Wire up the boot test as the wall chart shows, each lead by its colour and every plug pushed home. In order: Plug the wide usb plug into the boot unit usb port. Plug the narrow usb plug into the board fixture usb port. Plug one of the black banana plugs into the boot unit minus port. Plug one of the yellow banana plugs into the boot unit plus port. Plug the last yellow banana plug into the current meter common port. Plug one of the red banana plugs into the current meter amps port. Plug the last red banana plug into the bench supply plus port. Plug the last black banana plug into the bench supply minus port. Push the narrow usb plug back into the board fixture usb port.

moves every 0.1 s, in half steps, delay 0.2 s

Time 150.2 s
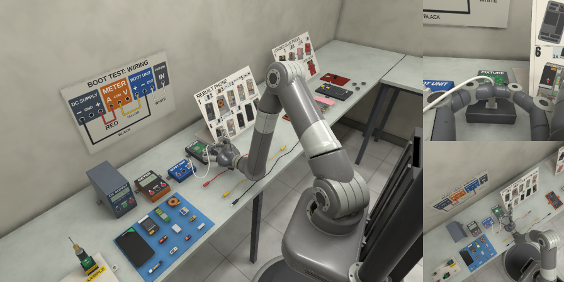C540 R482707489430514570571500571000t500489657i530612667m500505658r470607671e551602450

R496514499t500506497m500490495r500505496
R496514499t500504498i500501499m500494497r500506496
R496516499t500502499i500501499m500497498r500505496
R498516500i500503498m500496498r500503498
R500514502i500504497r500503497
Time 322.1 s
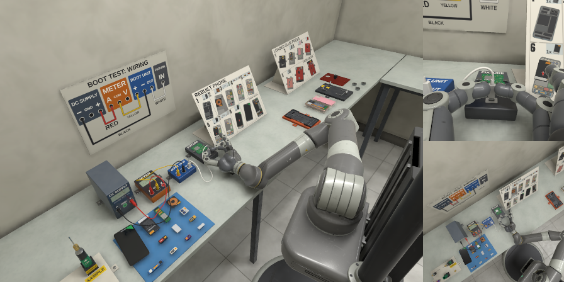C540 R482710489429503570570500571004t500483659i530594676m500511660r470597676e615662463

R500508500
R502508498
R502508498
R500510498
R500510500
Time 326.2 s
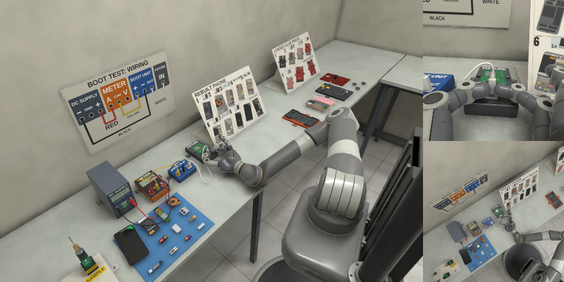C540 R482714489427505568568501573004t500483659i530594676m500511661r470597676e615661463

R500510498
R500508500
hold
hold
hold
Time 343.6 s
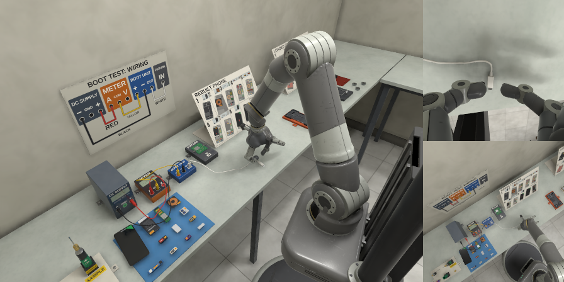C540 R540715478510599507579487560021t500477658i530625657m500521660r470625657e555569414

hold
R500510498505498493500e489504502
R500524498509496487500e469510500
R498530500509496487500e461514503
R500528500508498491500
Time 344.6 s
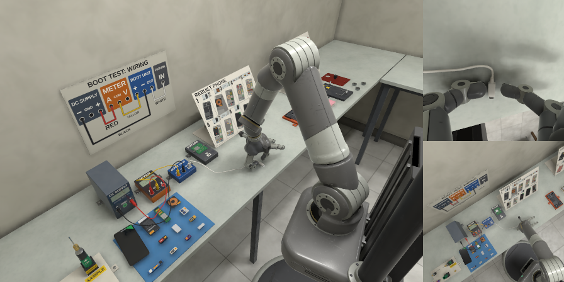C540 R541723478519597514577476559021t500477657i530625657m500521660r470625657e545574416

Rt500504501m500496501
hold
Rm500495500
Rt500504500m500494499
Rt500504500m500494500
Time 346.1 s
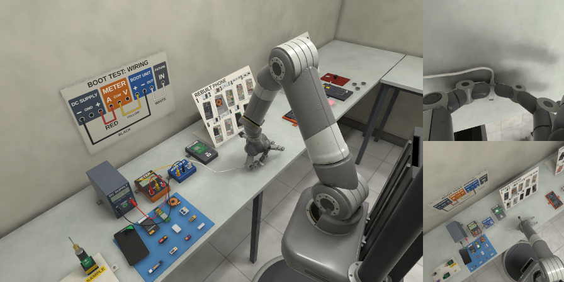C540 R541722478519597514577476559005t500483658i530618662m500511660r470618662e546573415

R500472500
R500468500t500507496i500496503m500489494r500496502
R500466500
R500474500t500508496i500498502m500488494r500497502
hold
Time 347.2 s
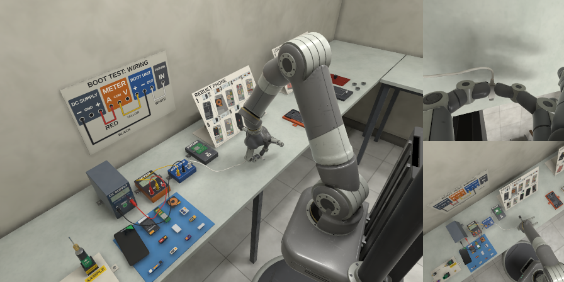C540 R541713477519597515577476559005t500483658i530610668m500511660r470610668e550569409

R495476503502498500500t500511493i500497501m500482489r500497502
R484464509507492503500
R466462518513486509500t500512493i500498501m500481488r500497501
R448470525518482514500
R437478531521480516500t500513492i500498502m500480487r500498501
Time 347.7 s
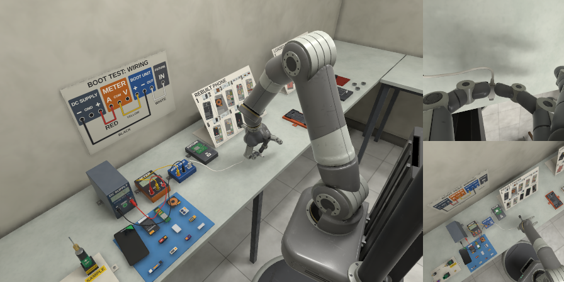C540 R538707479516597519575475562005t500483658i530605670m500511660r470606671e554566404

R435484530522482521500
R435486528522482523500t500514491i500497502m500478486r500498501
R438490525522484525500
R439492521521486527500t500515491i500498501m500477485r500497502
R443492520521486529500
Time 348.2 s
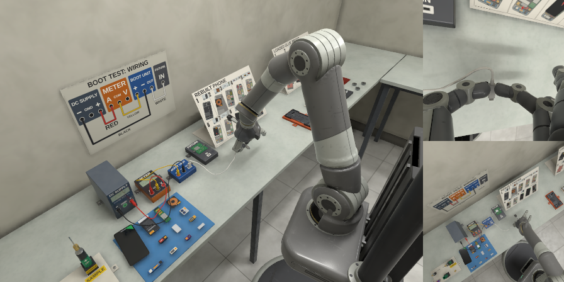C540 R520701488494592539568475569005t500483658i530603672m500511660r470603672e555565401

R446494516519488530500t500516489i500497501m500476483r500497502
R448494514519492530500t500517489m500474482
R451496513521494530500t500518489i500496501m500473481r500497501
R453496509520494532500
R458498506520496532500t500519488i500498501m500472480r500497501
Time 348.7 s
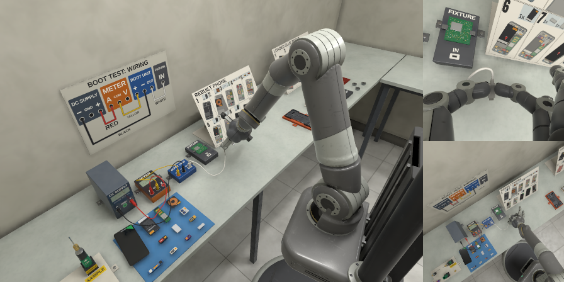C540 R504699493467578553566479572005t500483658i530600674m500511661r470600674e554566404

R460498505520496532500i500498501m500471479
R463498501518498532500e469524533
R467498500518500532500t500519487i500498501m500470478r500498501
R468498496520502532500
R471500494520504532500
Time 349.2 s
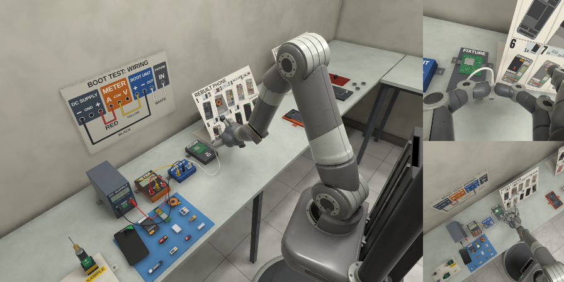C540 R492697495445554564569486571004t500484659i530596675m500511661r470597675e547571412

R473502491520504532500
R478504490521504530500
R480506486521506530500
R483510484522508533500
R487524483519506526500
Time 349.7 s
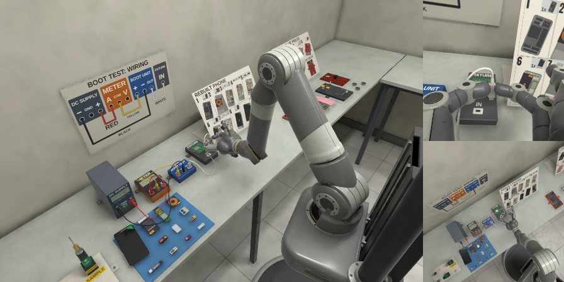C540 R484696493436524573574494567004t500483659i530595676m500511661r470595676e537585426

R492544486513504519500
R498548491508504512500
R501540496505502507500e483558533
R500526498
R500518498
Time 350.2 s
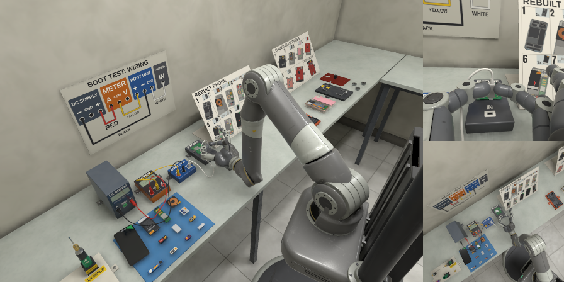C540 R481704489438504578578500563004t500483660i530595676m500510661r470595676e530605440

hold
R500504500
hold
R500500500
hold
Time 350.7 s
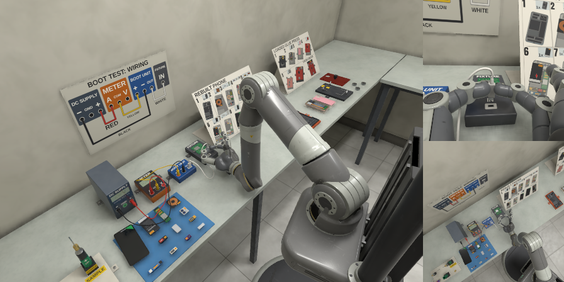C540 R482708489437502578578500563004t500483660i530595676m500510661r470595676e529608442

R502500500500498500500
R502504498500496500500
R505506497500494500500
R505506497500492498500
R505504497500490498500
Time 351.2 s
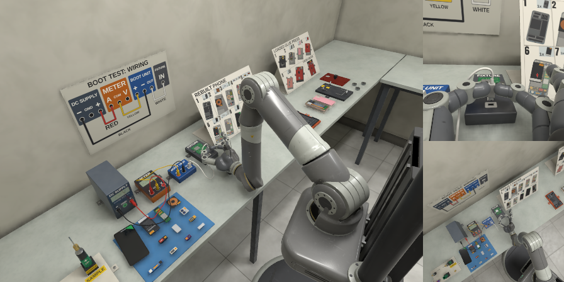C540 R482708489435502576576500565004t500483660i530595676m500510661r470595676e530608443

R505504497500490500500
R504504499500494500500
R502502500
R500502502
R497504504
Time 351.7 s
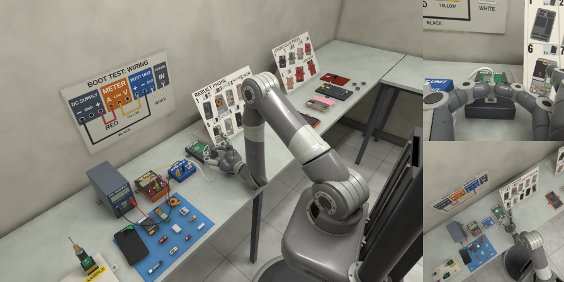C540 R483709488430503572572499570004t500483660i530595676m500510661r470595676e531609444

R495506503
R495506503
R497506504
R495506505
R495508505
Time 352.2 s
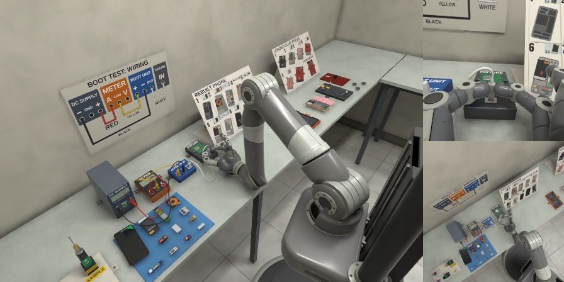C540 R482711489430503572572499570004t500483660i530595676m500510661r470595676e530610444

R497508504
R500508500
R502510498
R502510498
R502512498498500500500t500521486i500499501
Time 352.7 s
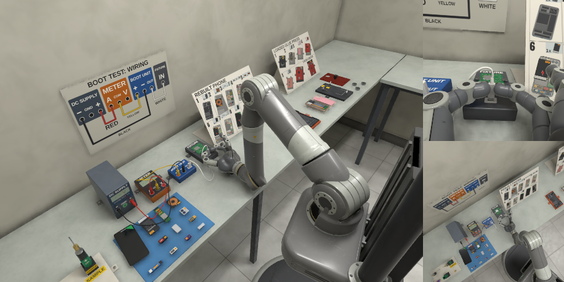C540 R482711489430502572572499570004t500483660i530595676m500510661r470595676e530611445

R502514498
R502516498
hold
hold
hold
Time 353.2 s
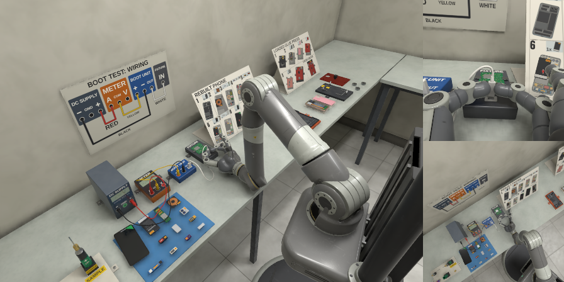C540 R482712489430502571571500570004t500483660i530595676m500510661r470595676e530612445

R500508500
hold
hold
R502506498498500498500
R503504496496500497500
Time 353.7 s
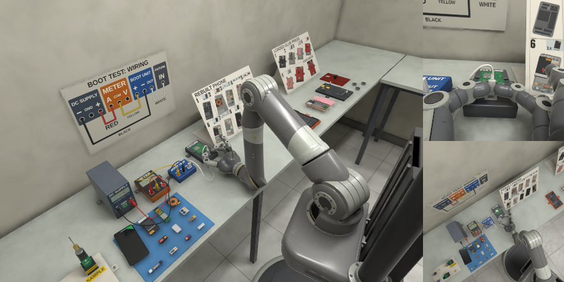C540 R482712489430503571571500570004t500483660i530594677m500510661r470595676e530612445

hold
R503504494
R505506497
hold
R505508497
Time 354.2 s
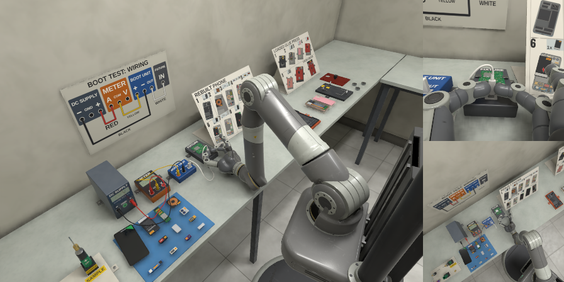C540 R482712489430504571571500570004t500483660i530594677m500510661r470595676e530611445

R503508496
R501510496
hold
R500510498
hold
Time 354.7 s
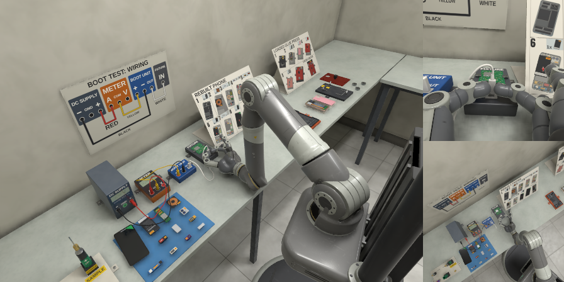C540 R482713489430504571571500570004t500484660i530594677m500511661r470595676e530611445

hold
R502508498497498495500
R502506498495494495500
R502506498495492495500
R503506496497490495500
R503506496498490498500
R503506496498492500500
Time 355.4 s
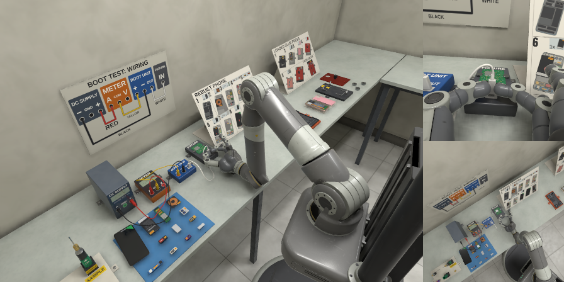C540 R482713489427507568568499574004t500483661i530594677m500510661r470595676e530609443

R502506498498498500500
R500506498498504500500
hold
hold
hold
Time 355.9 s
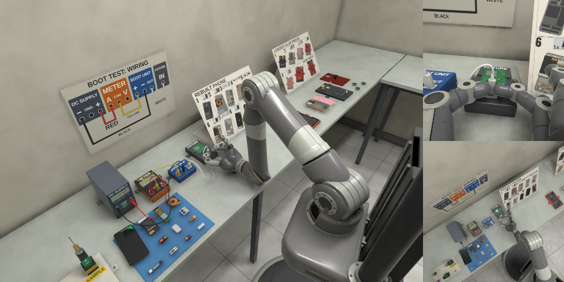C540 R482713489425508565566500575003t500483661i530594677m500510661r470595676e530609444

R500504498500504498500
R500502498500506498500
R501500496498506500500e491496492
R503500496498506500500
R503500494
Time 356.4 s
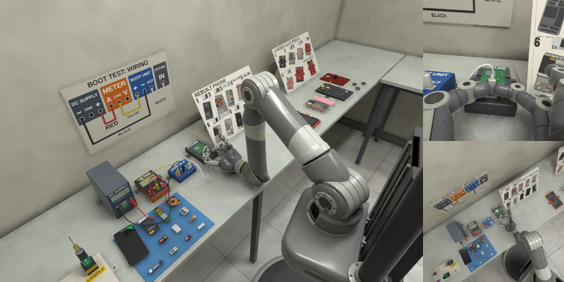C540 R482713489427508567568499574003t500483661i530594677m500510661r470595676e529608443

hold
R503502496
R503502496t500522484m500470478
hold
hold
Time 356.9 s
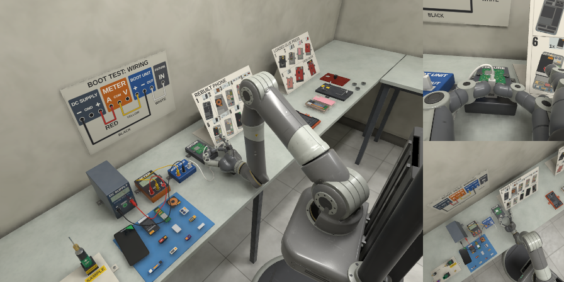C540 R482713488428508569569500572003t500483661i530594677m500510661r470595676e529608443

R500504498
hold
R500506498
R502506498
hold
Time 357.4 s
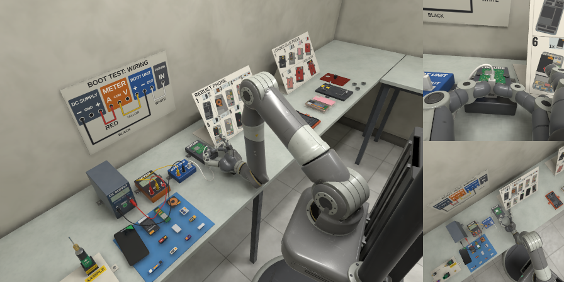C540 R483713489428508569569500572003t500483661i530594677m500510661r470595676e529608443

R500508498
hold
R500510498
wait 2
R500506498
R500502498
R500498498500498500500
R500496500500494500500
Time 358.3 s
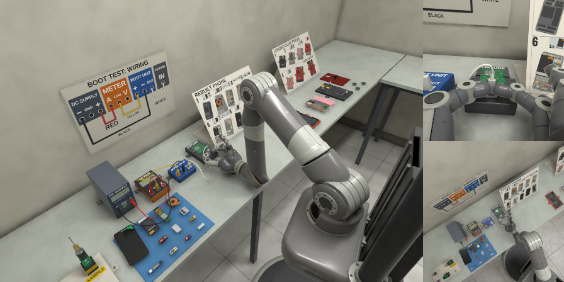C540 R483713489428508569569500572003t500483661i530594677m500510661r470595676e529608443

R500494500500490500500
R500492500500490500500
R502496500498490500500t500522484m500479487
R502498500500492500500
R502498500500496500500
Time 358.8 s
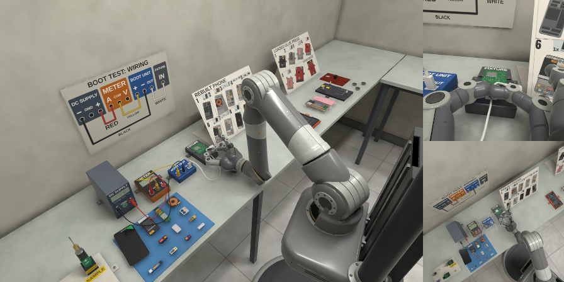C540 R482711488423508563563500578000t500485661i530594677m500502655r470595676e531607443

R500500500500498500500m500478486
hold
hold
Rt500520485i500497501m500480487r500496502
Rt500516488i500492503m500485491r500491504
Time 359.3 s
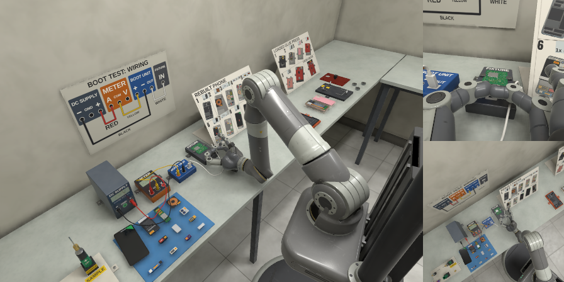C540 R483711489421508561561500579000t500485661i530594677m500503656r470595676e531607443

Rt500512491i500491503m500490495
Rt500508493i500491503m500496498r500491503
R500496500t500506494i500497501m500498499r500497501
R502490498t500500496i500514494m500506502r500514494
R505478495t500492498i500526488m500516504r500531484
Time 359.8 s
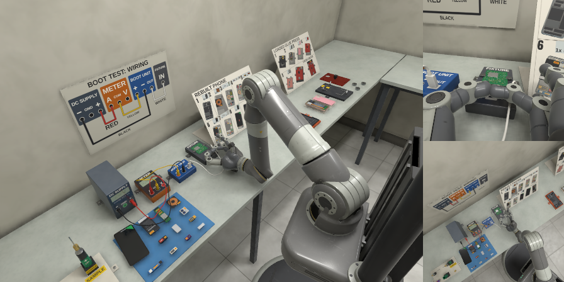C540 R483711489421508561561500579000t500485660i530585680m500503656r470585680e531607443

R507462493t500489499i500528485m500520504r500535480
R501464494501500494500t500490500i500519489
R489484496502498480500i500516489m500508501r500513489
R482500497504496468500t500498500i500512491m500502501
R489506492503498464500i500509493r500504496
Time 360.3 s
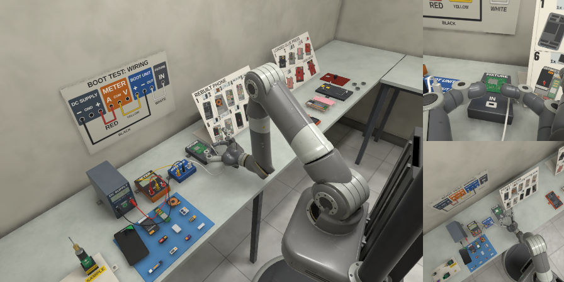C540 R482704487421513561560495580024t500475658i530616664m500523660r470621660e531597435

R499508485501500464500t500501500m500499500r500503497e478454424
R503506482499500463500r500503497e484452424
R504506480495500462500r500503497e496450424
R508504481493500462500t500501500m500499500r500503497
R508502479493500462500t500501500r500506495
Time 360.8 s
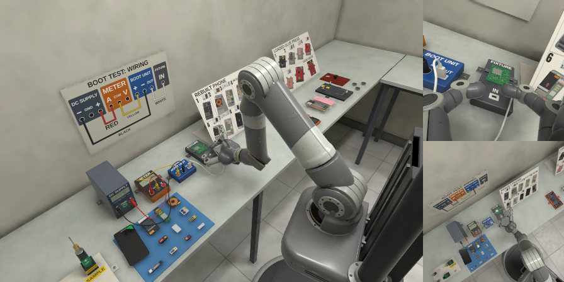C540 R482707483429539559553475581024t500475658i530625657m500522660r470619662e526585416

R509502477493500464500
R511502476491500464500r500504497
R513502476489500463500r500503497
R513502476489500463500
R513502476487498463500
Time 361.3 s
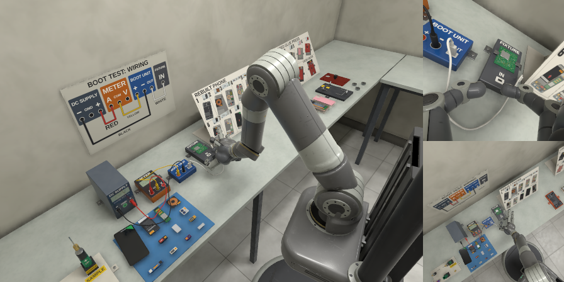C540 R485708477446565554542464583022t500476658i530625657m500522660r470623659e532574399

R513500476485498464500
R515500476485498464500
R513500474484496466500
R515500474484496466500
R517500477484494466500
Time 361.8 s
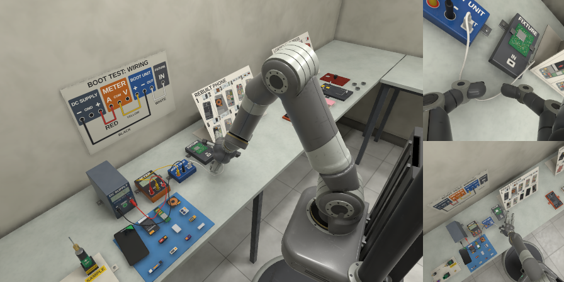C540 R489709469470585543527464589022t500476658i530625657m500522660r470624657e540568393

R515500476484492468500
R517500475482492468500
R518502473482490468500
R516502472481488470500
R517504475479488471500
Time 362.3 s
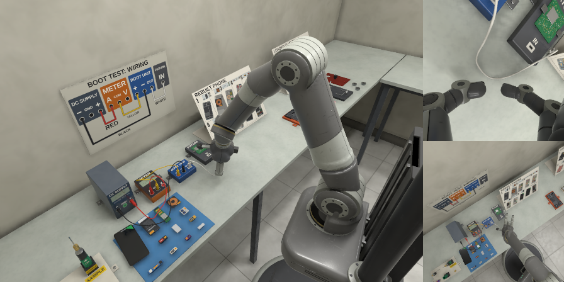C540 R495709462495596528510472596022t500476658i530625657m500522660r470624657e544567398

R518504473479486471500
R519504473481482472500
R519504473483480474500
R519506473482480476500
R519508473482478476500
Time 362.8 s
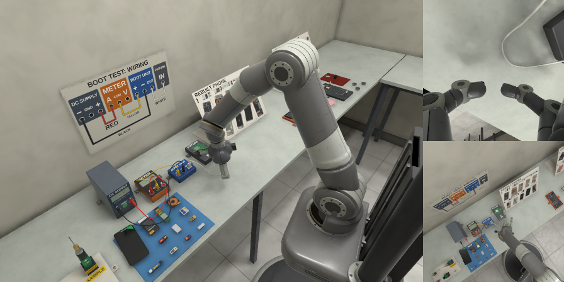C540 R501710454518598512489489599022t500476658i530625657m500522660r470624657e540570402

R519508473484476479500
R519514473485478483500
R516528481488484488500
R508536489493490493500
R503532494
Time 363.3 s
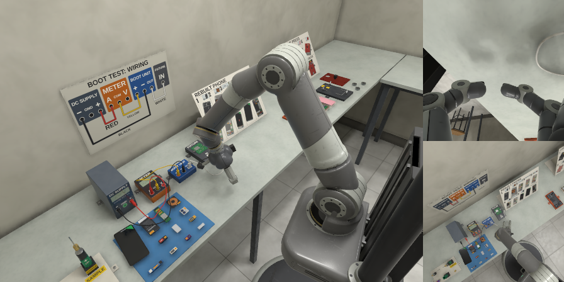C540 R507714447533594504469507595022t500476658i530625657m500522660r470624657e535574405

R502522498
R500514500500500500500
R502508498
R511502494
R522500490
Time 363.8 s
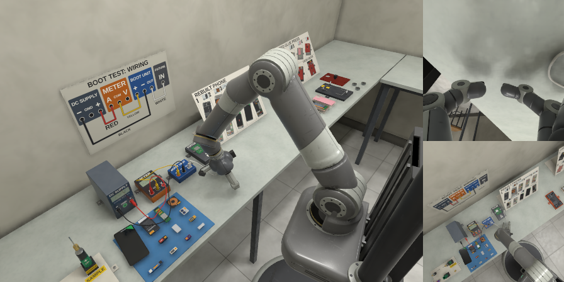C540 R507720446535594504467509594022t500476658i530625657m500522660r470624657e532577407

R529500485
R536498485
R541498486e525486497
R547500489
R550500493
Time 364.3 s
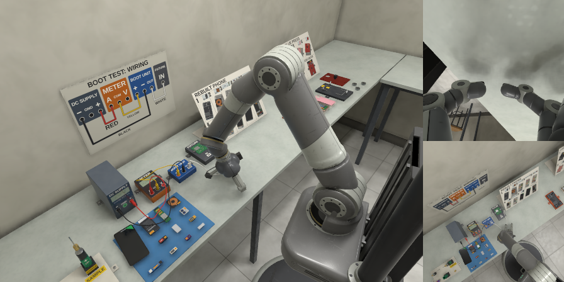C540 R516719442535594504467509594022t500476658i530625657m500522660r470624657e537573405

R551500498
R553500502
R551500508i500499501
R549500512
R546500515
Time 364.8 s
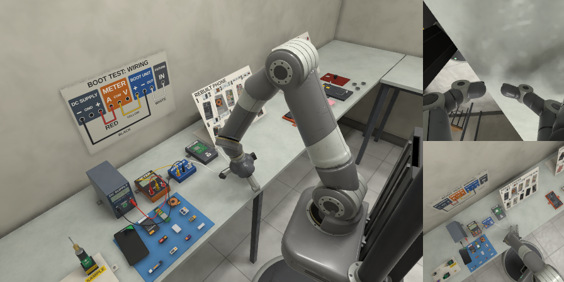C540 R530719442535594504467509594022t500476658i530625656m500522660r470624657e543570404

R547500519
R547498521
R544500523
R537500521
R527500519
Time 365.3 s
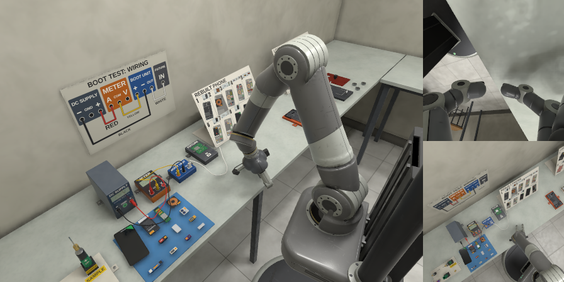C540 R543719447535594503467509594022t500476658i530625657m500522660r470624657e548568406

R518498512
hold
R502500500
hold
hold
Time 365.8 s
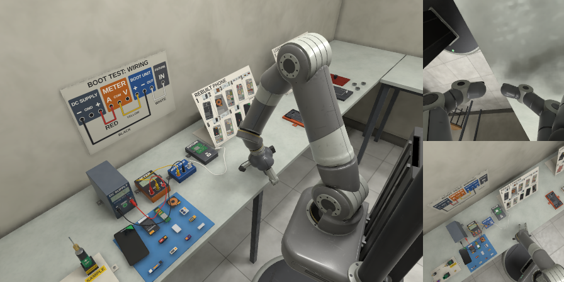C540 R548719450535594504467509594022t500476658i530625657m500522660r470624657e549568407

R500492500
R498482502
R490470508496500497500
R476462520493500495500
R452458538485498491500
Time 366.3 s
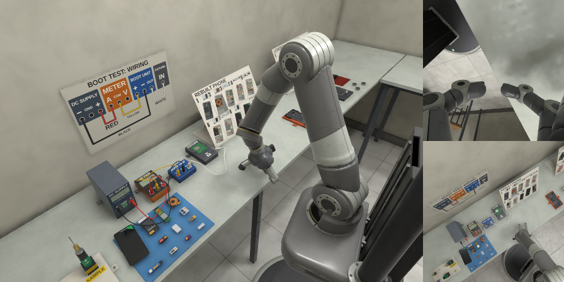C540 R547715451535593503467510594022t500476658i530625657m500522660r470624657e551567405

R435456553478496488500
R429456564476492485500
R428456566476488485500
R428456566476486485500
R432460566478484486500
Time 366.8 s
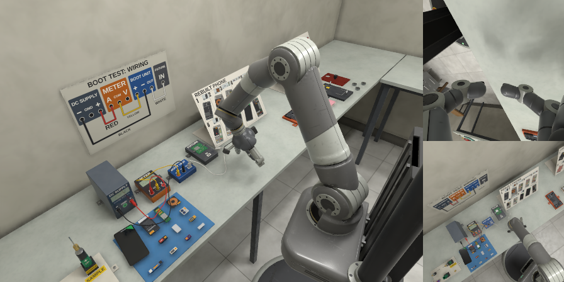C540 R530703465546588488463530588022t500476658i530625657m500522660r470624657e542575415

R442478558482482486500
R456500547486484487500
R476526528493490493500
R494544511
R502540500
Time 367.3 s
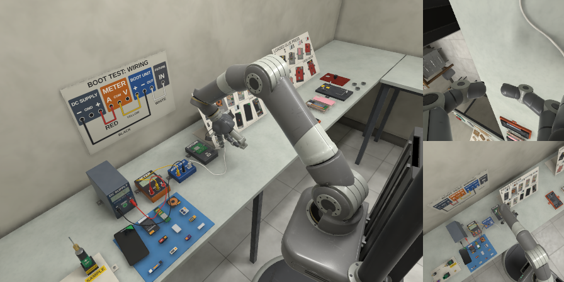C540 R517699479557581482456547577022t500476658i530625657m500522660r470624657e530590426

R502530498
R500520500
R502512500e504504509
R506504499
R512500500
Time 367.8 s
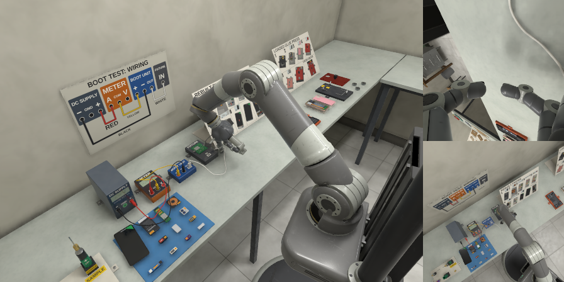C540 R517707479557580483456547577022t500476658i530625657m500522660r470624657e528593429

R516498499
R520500500
R525500499
R529500497
R531500496
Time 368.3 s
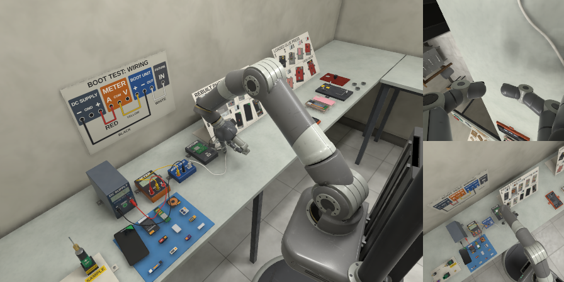C540 R522707478557581483456547577022t500476658i530625657m500522660r470624657e531591428

R534500494
R534500490
R533498488
R532498484
R532500484
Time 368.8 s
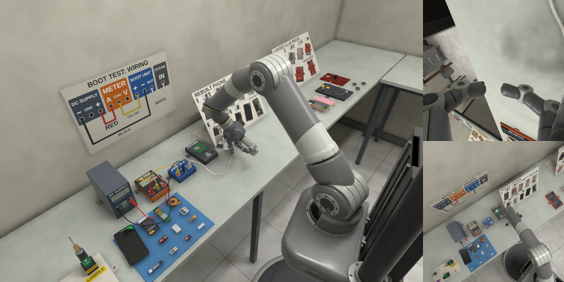C540 R531707476557581483456547577022t500476658i530625657m500522660r470624657e535586427

R532500484
R532500482
R530498481
R526498483
R519500487
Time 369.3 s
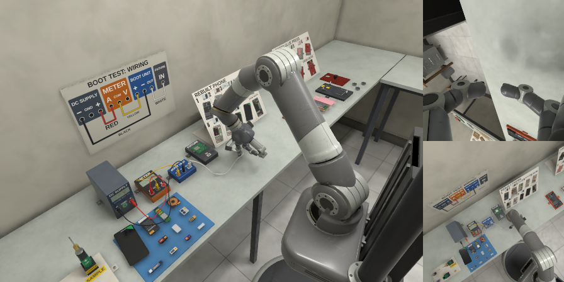C540 R540707471557581483456547577022t500476658i530625657m500522660r470624657e539582424

R514498491
R507488497
R500478502
R495468503
R495462503
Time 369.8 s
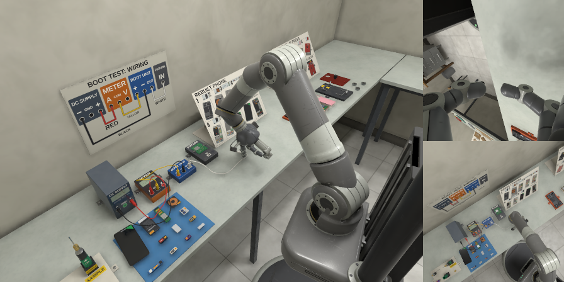C540 R543704470557581483456547577022t500476658i530625657m500522660r470624657e541579422

R498458502
R500460502
R500466500
R500474500
R500486500
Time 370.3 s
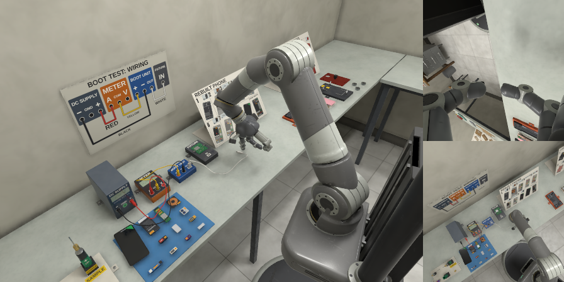C540 R543694470556581483456547577022t500476658i530625657m500522660r470624657e544575417

hold
hold
hold
R500494500500498500500
R500488500498494502500
R500488500497488506500
